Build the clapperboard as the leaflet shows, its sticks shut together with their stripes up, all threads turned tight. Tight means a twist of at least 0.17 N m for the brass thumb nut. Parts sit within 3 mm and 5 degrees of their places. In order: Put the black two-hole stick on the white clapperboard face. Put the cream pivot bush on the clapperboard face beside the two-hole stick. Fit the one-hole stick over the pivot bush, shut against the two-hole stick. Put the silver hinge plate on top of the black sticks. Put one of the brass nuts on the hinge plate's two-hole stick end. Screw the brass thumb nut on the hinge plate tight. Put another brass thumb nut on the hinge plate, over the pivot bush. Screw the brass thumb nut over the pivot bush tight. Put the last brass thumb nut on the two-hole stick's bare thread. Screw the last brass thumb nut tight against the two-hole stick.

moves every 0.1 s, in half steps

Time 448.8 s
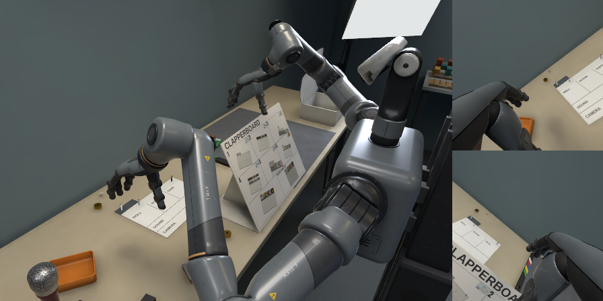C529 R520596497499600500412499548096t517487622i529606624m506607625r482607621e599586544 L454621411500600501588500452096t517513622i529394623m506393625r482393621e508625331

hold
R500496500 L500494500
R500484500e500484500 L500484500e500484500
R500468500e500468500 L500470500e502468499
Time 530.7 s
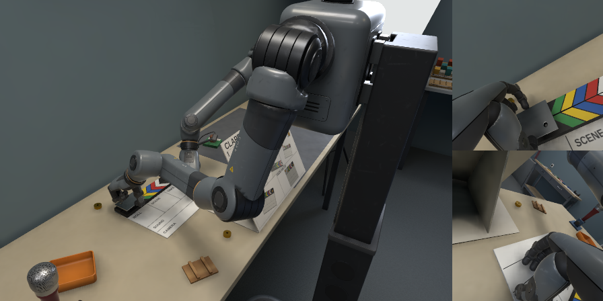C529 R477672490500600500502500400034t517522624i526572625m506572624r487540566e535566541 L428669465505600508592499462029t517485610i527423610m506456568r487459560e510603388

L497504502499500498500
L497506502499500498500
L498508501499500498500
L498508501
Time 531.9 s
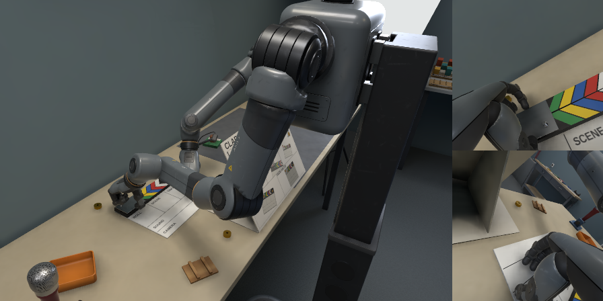C529 R477672490500600501502501400034t517522624i526572625m506572624r487540566e535566541 L428672465506600507592498462029t517485610i527423610m506456568r487459560e509603390

Lt501495499i500505498m500500497r500499498
Lt501494498i500506498
Lt501495498i500504498
L498502501t500498500i500502500m500500501r500500501
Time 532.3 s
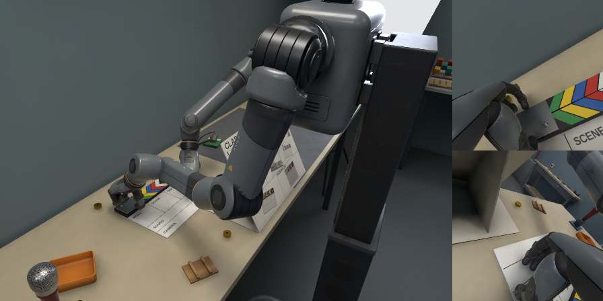C529 R477672490500600500502500400034t517522624i526572625m506572624r487540566e535566541 L428672465506600507592498462029t517485609i527423609m506456565r487458559e509603390

Lt500500501i500499500
Lt500501503
Lt500502503i500497501
Lt500503504i500496503
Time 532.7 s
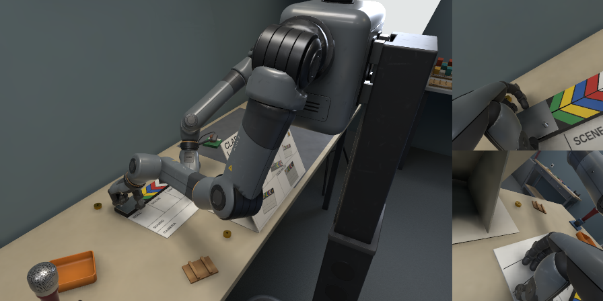C529 R477672490500600500502500400034t517521624i526572625m506572624r487540566e535566541 L428672465506600507592498462031t517487612i527422610m506456567r487458560e509603390

hold
Lt500502503
Lt500501500i500498503m500500503r500501502
L498500501t500500498m500500505r500501504
L498498501m500500506r500501505
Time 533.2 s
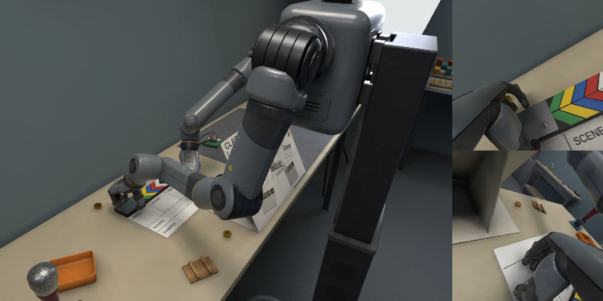C529 R477672490500600500502500400034t517521624i526572625m506572624r487540566e535566541 L428672465506600507592498462036t517489614i527418614m506456569r487459562e509603390

Lt500500499m500500505r500501504
Ri500501500 L497498499i500501500r500501503
Lt500501500m500500502
L498498501
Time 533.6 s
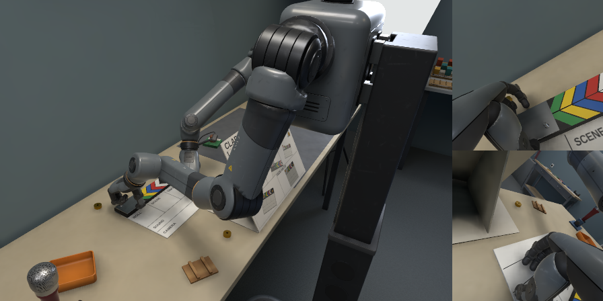C529 R477672490500600500502500400034t517522624i526572625m506572624r487540566e535566541 L428672465506600507592498462035t517489613i527418615m506456574r487460566e509603389

L498496501
L498494501
L498490501
L498486501
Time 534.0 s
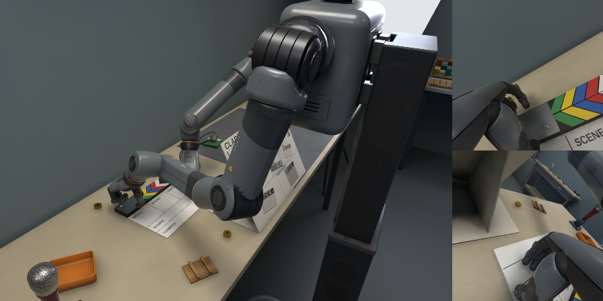C529 R477672490500600501502501400034t517522624i526572625m506572624r487540566e535566541 L428670465505600507592498462036t517489613i527418615m506456575r487460566e509603389

L498478501498500501500
L498470501495500503500
L499462503492500505500
L499460503492500505500
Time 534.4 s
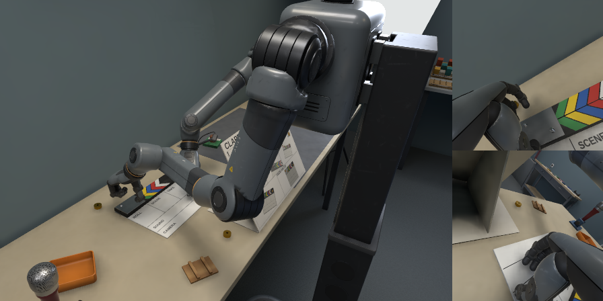C529 R477672490500600501502501400034t517522624i526572625m506572624r487540566e535566541 L427664465503600504593499462036t517489613i527418615m506456575r487460566e509603388

L499468503493500504500
L498480501495500503500
L498490501
hold
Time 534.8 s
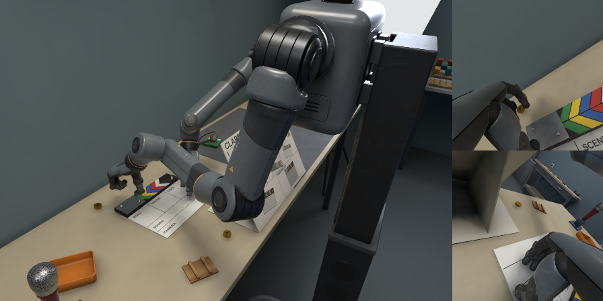C529 R477672490500600501502501400034t517522624i526572625m506572624r487540566e535566541 L428658465500600501593500462036t517489613i527418615m506456575r487460566e510603388

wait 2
L498502501t500501501i500499501m500500501
Rt498500500 Lt500504505i500493506m500499512
Lt500512509i501484509m500488532
Lt500518508i502480507m500458546
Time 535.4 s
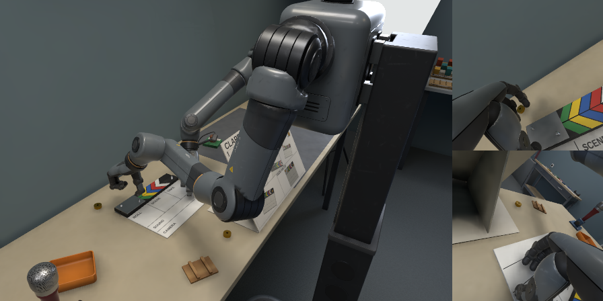C529 R477672490500600501502501400034t517522623i526572625m506572624r487540566e535566541 L428658465500600500593500462045t517494618i528410621m506456588r487460566e510603388

Lt500518504i501484503m500445538
Lm500449518
Lm500471503
Lt500503500m500487499
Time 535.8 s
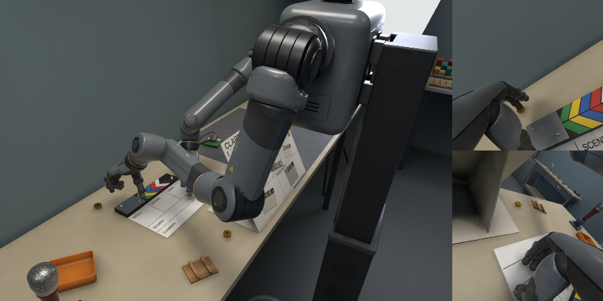C529 R477672490500600500502500400034t517522623i526572625m506572624r487540566e535566541 L428658465500600500593500462096t517511622i529394623m506398625r487460566e510603388

hold
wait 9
Rt499500501
hold
Lt500494502i500501500m500501500
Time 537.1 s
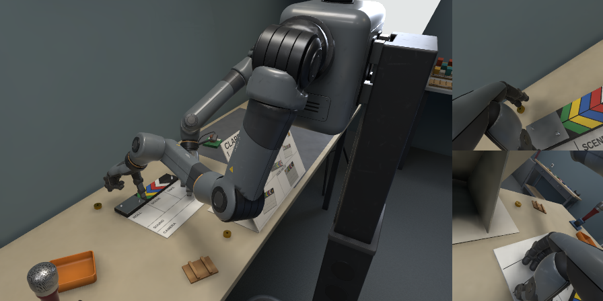C529 R477672490500600501502501400034t517522624i526572625m506572624r487540566e535566541 L428658465500600500593500462096t517513622i529394624m506393625r487460566e510603388

L494498502499502498500t500487502i499506501m500507500
L485492502499504498500t500483502i499511501m500512500
Rt499500500i500499500 L466486502500508500500t500490500i499514501m500512500
L446486501500510500500t500491499i499512500m500512500
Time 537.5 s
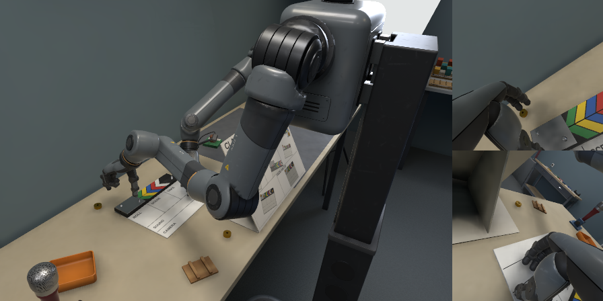C529 R477672490500600501502501400034t517522624i526572625m506572624r487540566e534566541 L423656465501600500591499458075t517497624i528407625m506405625r487460566e506603388

L427494501498514501500t500490500i499511500m500512500
L415504504498518501500t500486500i499511500m500512500
L418516502500518500500t500487500i499512500m500512500
Rt499500499 L432528500500514500500t500496500i499510500m500511500
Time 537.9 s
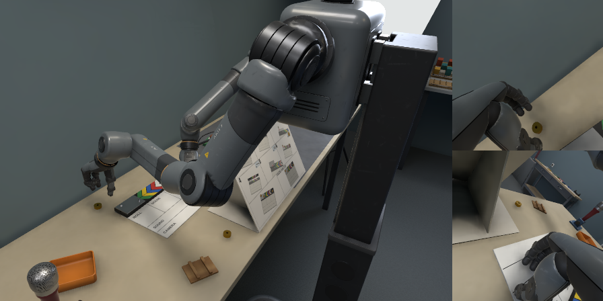C529 R477672490500600501502501400034t517522624i526572625m506572624r487540566e534566541 L407658465501600499585499447047t517483624i526421625m506420625r487460566e493598391

L452534499501510502500t500498500i500505500m500505500
L472534501501506502500t500498500i500503500m500504500
Ri500501500 L487530501i500502500m500501500
L497522502t500501500i500501500
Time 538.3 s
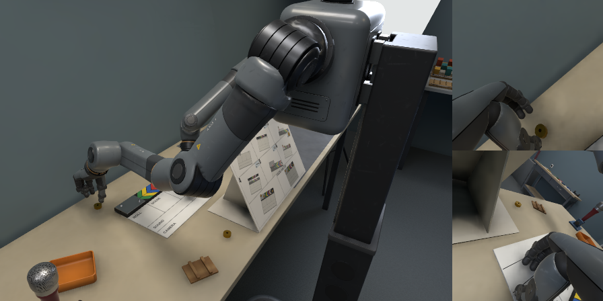C529 R477672490500600500502500400034t517521623i526572624m506572624r487540566e535567541 L401664465500600499583499444040t517482624i526426625m506425625r487460566e488595395

L498514501t500499500
L498508501m500501500
L498506501
Rt498501501 L500504500
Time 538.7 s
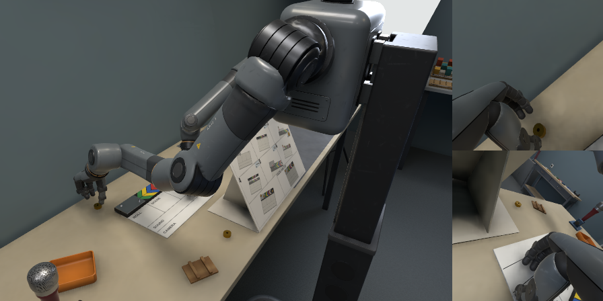C529 R477672490500600500502500400034t517521623i526572624m506572624r487540566e535567541 L401666465500600499583500444039t517481624i526426625m506425625r487460566e488595396

hold
hold
hold
hold
hold
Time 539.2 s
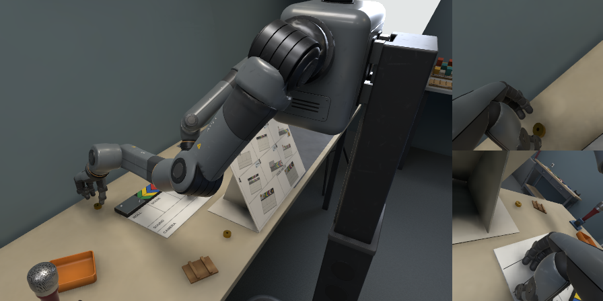C529 R477672490500600501502501400034t517522624i526572625m506572624r487540566e535566541 L402666465500600500583500444039t517481624i526426625m506425625r487460566e488595396

Rt499500500 L498506501
L498510501
Ri500499500 L501516502
L501520502502502499500
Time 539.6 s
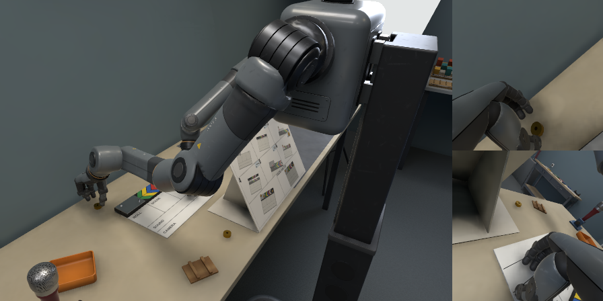C529 R477672490500600501502501400034t517522624i526572625m506572624r487540566e535566541 L402668465500600500583500444039t517481624i526426625m506425625r487460566e488595397

L501522502
L499518503
L498518501
L498514501
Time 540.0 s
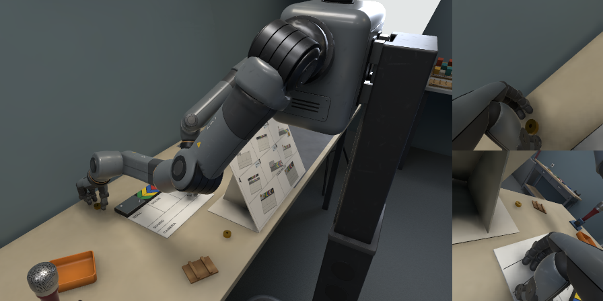C529 R477672490500600501502501400034t517522624i526572625m506572624r487540566e535566541 L402672465500600500583500444039t517481624i526426625m506425625r487460566e488595399

L497512499
L497510499
L498508501
L497506502
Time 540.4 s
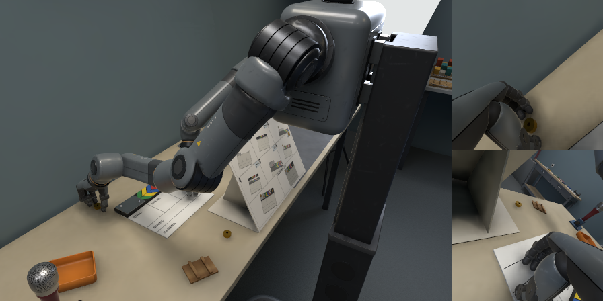C529 R478672490500600501502501400034t517522624i526572625m506572624r487540566e535566541 L402673465500600500583500444039t517481624i526426625m506425625r487460566e488595399

hold
Li500499500
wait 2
Lt500494500i500505500m500505500
Rt500501500
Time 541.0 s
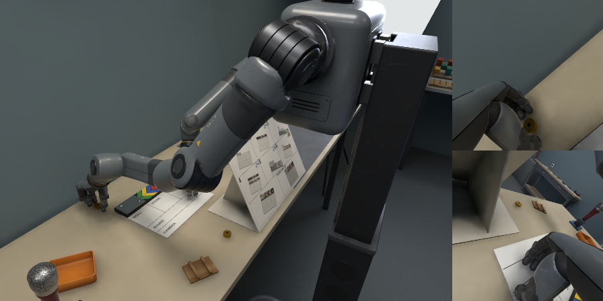C529 R478672490500600501502501400034t517521624i526572625m506572624r487540566e535566541 L402673465500600500583500443036t517480624i526428625m506428625r487460566e487595400

Lm500505500
Lt500495500i499506500m500505500
Lt500495500m500505500
Lt500494500i499505500m500505500
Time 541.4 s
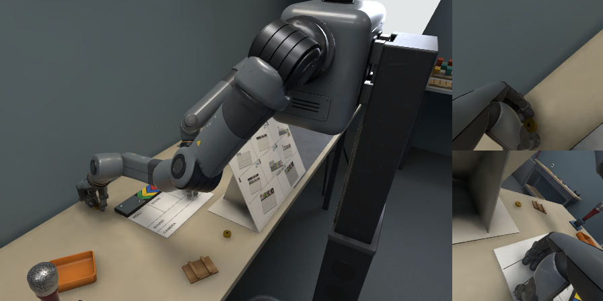C529 R477672490500600501502501400034t517521624i526572625m506572624r487540566e535566541 L402673465500600500583500444026t516476624i525434625m506434625r487460566e487595400

Lt500494500i499506500m500505500
Lt501494500i499506500m500505500
Lt501493500i499506500m500505500
Lt501497499i500501499m500505500
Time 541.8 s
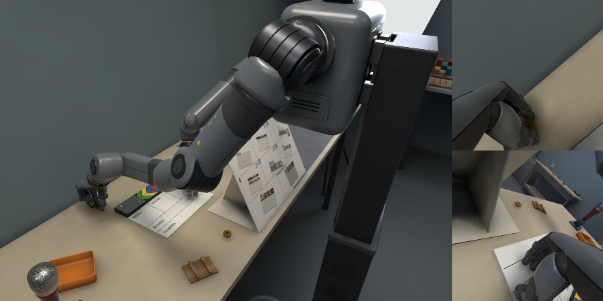C529 R478672490500600501502501400034t517521624i526572625m506572624r487540566e535566541 L402673466500600500583500443019t516474625i525439625m506439625r487460566e487595400

Lt501495499i500502499m500501500
Lt501489497i500505498m500502498
L500506500t501483496i499509498m500504497r500500497
Lt502479494i499511497m500507496
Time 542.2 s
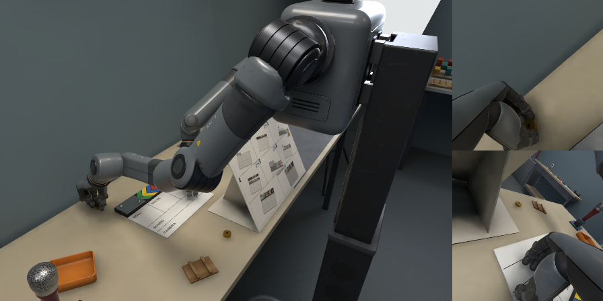C529 R477672490500600501502501400034t517521624i526572625m506572624r487540566e535566541 L402673465500600500583500443016t516472624i525439625m506440624r487460565e487595400

Lt502481495m500507497r500500497
L497502499r500500497
L497496499r500500497
L498488501
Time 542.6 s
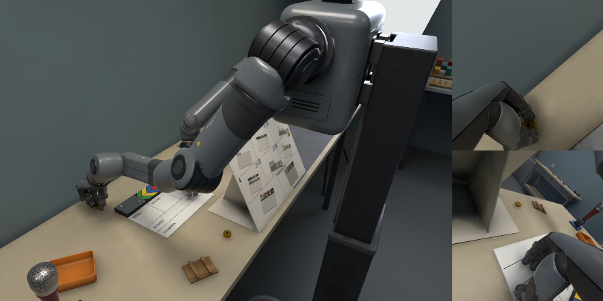C529 R477672490500600501502501400034t517522624i526572625m506572624r487540566e535566541 L402672465500600500583500444016t516472624i525439625m506440624r487460561e488595399

Ri500499500 L501478502500498500500r500500497
L506470501e503502479
Ri500499500 L519464504500494500500e515508474
Ri500499500 L540464508499490498500r500499498
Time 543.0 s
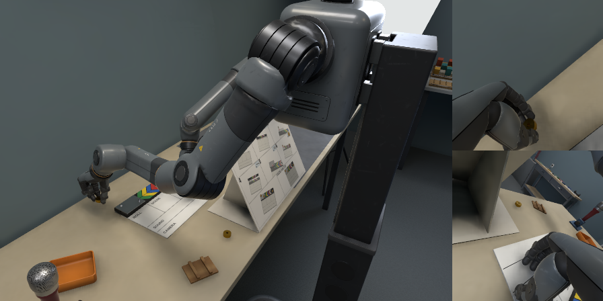C529 R477672490501600501502501400034t517521624i526572625m506572624r487540566e535566541 L405665466500600500584500446016t516472624i525439625m506440624r487460559e489596395

Ri500499501 L565468509499484498500
L586478512500478500500
L597490515500474500500r500499499
L597500515500474500500e568522492
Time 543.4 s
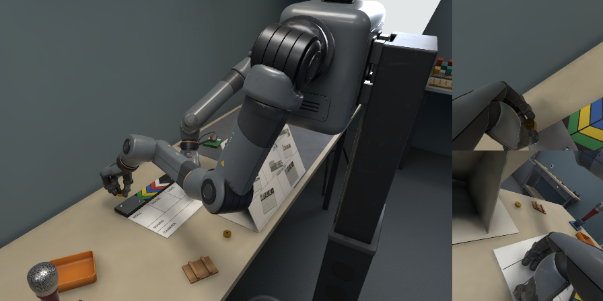C529 R477672490501600500502500400034t517521624i526571625m506572624r487540566e535567541 L424661468500600501592500461016t516472624i525439625m506440624r487459557e504602392

Ri500501500 L578506512499478498500e544512487
L555512508499486498500e526508493
L529514505499492498500
L509516504
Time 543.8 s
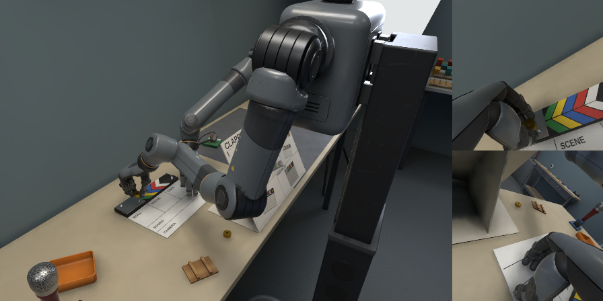C529 R477672490501600500502500400034t517521624i526571625m506572624r487540566e535567541 L434663469500600500596500471016t516472624i525439625m506440624r487458557e511604390

Rt500502500 L501514502
Ri500501499 L498510501
L498506501
hold
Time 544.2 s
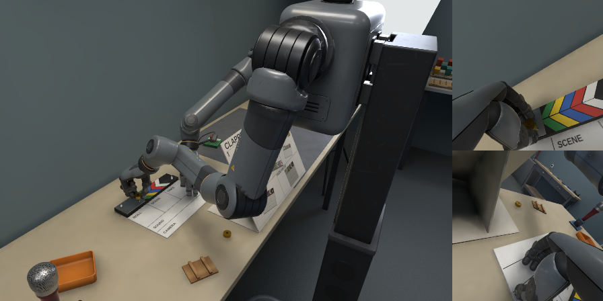C529 R477672490500600500502500400034t517522623i526572624m506572624r487540566e535566541 L434664469501600500596499471016t516472624i525439625m506440624r487458557e511604391

hold
hold
L498502501
L498504501501500502500
L499506503
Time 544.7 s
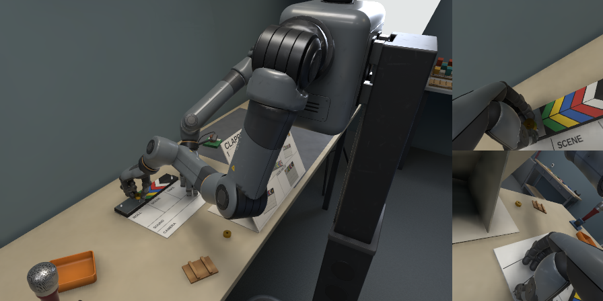C529 R477672490500600501502501400034t517522623i526572624m506572624r487540566e535566541 L434665470500600500596500470016t516472624i525439625m506440624r487458557e512604391

L501506502
hold
Rt499501501 L498504501
hold
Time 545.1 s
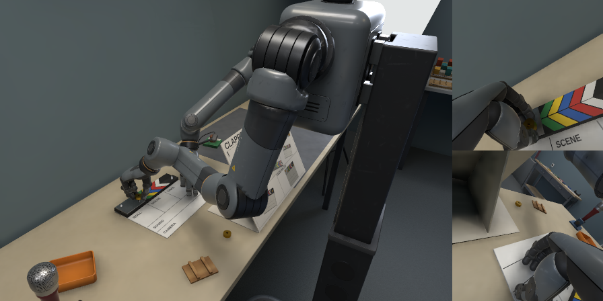C529 R477672490500600501502501400034t517522624i526572624m506572624r487540566e535566541 L435665470500600500596500471016t516472624i525439625m506440624r487458557e512604391

hold
Rt499500500
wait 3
L497502499498500501500
L497504499
Rt499499500 L498506501499500498500
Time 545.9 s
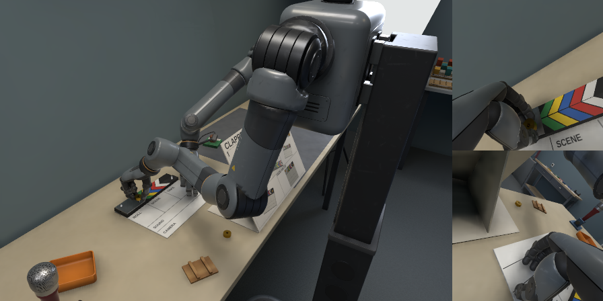C529 R477672490500600501502501400034t517522624i526572624m506572624r487540566e534566541 L434666470499600500596500471016t516472624i525439625m506440624r487458557e512604391

L498506501
L498506501
L498508501
L498508501
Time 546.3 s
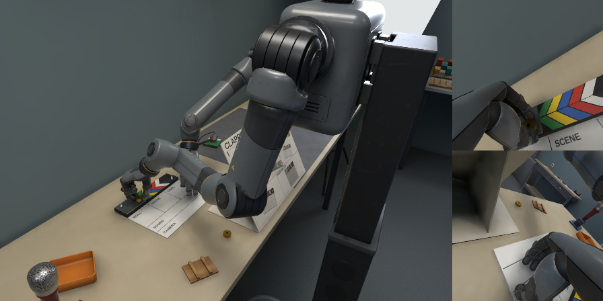C529 R477672490500600501502501400034t517522624i526572624m506572624r487540566e534566541 L434667470500600500596500471016t516472624i525439625m506440624r487458557e512604392

L498506501
L498506501
Rt498499500
hold
hold
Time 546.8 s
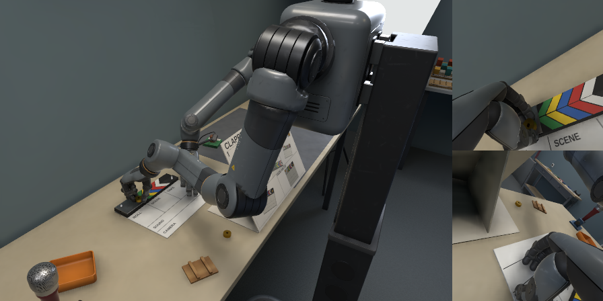C529 R477672490500600501502501400034t517521623i526572624m506572624r487540566e535566541 L434668470500600500596500471016t516472624i525440625m506440624r487458557e512604392

L498504501500514500500
L500502500500532500500
L500502500499552498500
L500502500499568498500
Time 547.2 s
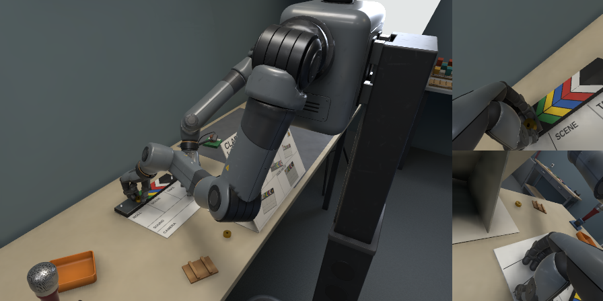C529 R477672490500600501502501400034t517521623i526572624m506572624r487540566e535566541 L435667470500600499583500445015t516471624i525439625m506440624r487458557e508603386

L500502500499584498500e414456434
Rt499500500 L502504499501594497500
L502504499501592497500
L501504497501586497500
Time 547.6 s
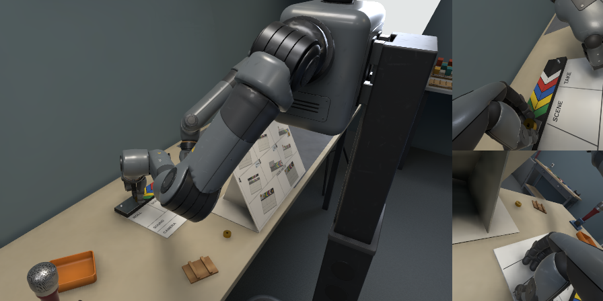C529 R477672490500600501502501400034t517521623i526572624m506572624r487540566e535566541 L435667470499600499531500405015t516471624i525439625m506439624r487458557e487591375

Ri500500501m500500501 L500504496498582497500
L498504494498582497500
Rt499500501 L497504495498582497500
L497504495499590498500
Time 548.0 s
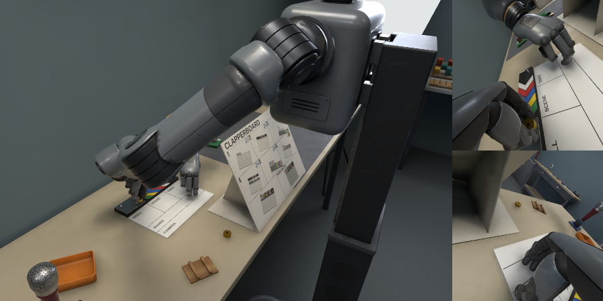C529 R477672490500600500502500400034t517522624i526572625m506572625r487540566e535567541 L435667470499600499471499404015t517471624i525439625m506439624r487458557e469577381

L497504495501602497500i499512496r500499500
L497504495500594496500
L496502498498574497500
L496502498497546499500
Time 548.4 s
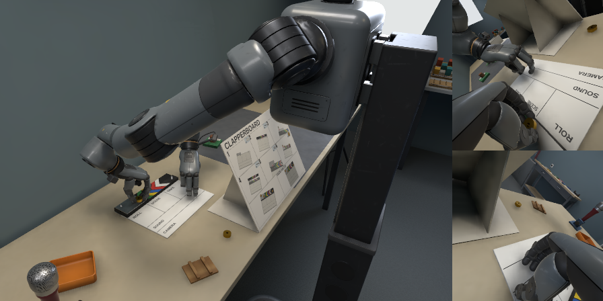C529 R477672490500600500502500400034t517522624i526572625m506572625r487540566e535566541 L435667469500600500421500439015t517470624i525439625m506439624r486457557e466575401

L498502497497520499500
hold
hold
L496500498500498500500t502488497i499509497m500506498
